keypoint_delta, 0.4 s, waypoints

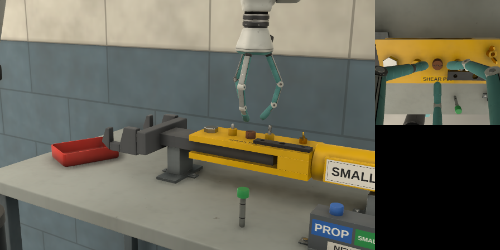R 153 233 1050, -1 100 0, 47 0 -88, 39, tips 0 -26 200, 23 13 199, -23 13 200. Base. Camera 420, 0 24 97, 100 -1 0

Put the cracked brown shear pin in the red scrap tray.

R500540501505501490495500507t500502500i498499500m503499500 B500500500
